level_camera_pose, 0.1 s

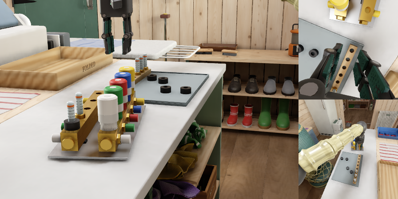R -91 195 1184, 0 100 -1, -98 0 21, 36. Camera 350, -1 28 96, 100 2 0
R477549546500600499402500521036

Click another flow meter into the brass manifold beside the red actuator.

R480550559501600499403501522036
